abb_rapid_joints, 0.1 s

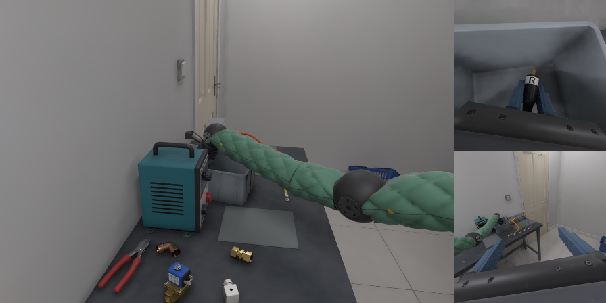R joints 73 43 -63 143 33 -49 -131, 577 60 449, 56 82 -14, 83 -55 13, 110. L joints 52 43 39 32 -16 -60 -169, 731 1153 38, 24 52 -82, 91 -42 0, 24. Torso joints 734. Camera -243 806 540, 91 20 -37, 22 -97 3
T_ROB_R: MoveAbsJ [73.1,43.0,-63.2,142.9,33.1,-49.2,-130.6], vmax, fine, tool0;
T_ROB_R: g_MoveTo 110.0;
T_ROB_L: MoveAbsJ [52.0,43.2,39.4,32.0,-15.6,-59.9,-169.4], vmax, fine, tool0;
T_ROB_L: g_MoveTo 23.8;
Set_torso [733.8];

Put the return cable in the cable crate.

T_ROB_L: MoveAbsJ [52.5,43.8,39.1,29.5,-14.8,-58.8,-170.8], vmax, fine, tool0;
T_ROB_L: g_MoveTo 0.0;
